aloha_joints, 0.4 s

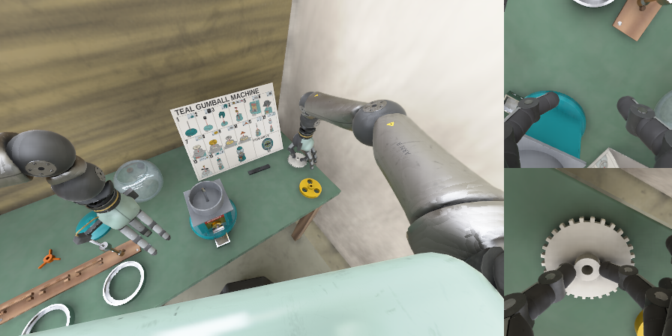R joints 81 22 -120 38 -62 20 -117, 665 -333 35, 0 0 -100, -64 -77 0, 21, tips 0 -21 145, 23 78 145, 0 18 146, -23 78 145. L joints 109 61 -118 134 -75 -1 26, 377 280 190, 0 0 -100, 69 72 0, 55, tips 0 38 145, 23 -103 129, 0 -35 146, -23 -102 129. Torso joints 727. Base. Camera 126 -13 727, 59 -10 -80, -17 -99 0
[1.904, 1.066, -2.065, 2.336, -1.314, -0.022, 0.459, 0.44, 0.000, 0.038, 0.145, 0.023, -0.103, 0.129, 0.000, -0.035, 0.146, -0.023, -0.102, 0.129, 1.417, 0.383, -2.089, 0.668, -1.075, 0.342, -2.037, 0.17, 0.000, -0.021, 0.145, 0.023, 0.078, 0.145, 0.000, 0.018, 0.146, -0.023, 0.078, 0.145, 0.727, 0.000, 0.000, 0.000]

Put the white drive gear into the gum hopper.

[1.904, 1.067, -2.065, 2.335, -1.313, -0.023, 0.457, 0.44, 0.000, 0.037, 0.145, 0.023, -0.102, 0.130, 0.000, -0.035, 0.146, -0.023, -0.102, 0.129, 1.526, 0.471, -1.998, 0.982, -1.164, 0.205, -1.911, 0.05, 0.000, -0.013, 0.142, 0.023, 0.081, 0.144, 0.000, 0.008, 0.143, -0.023, 0.081, 0.143, 0.727, 0.000, 0.000, 0.000]
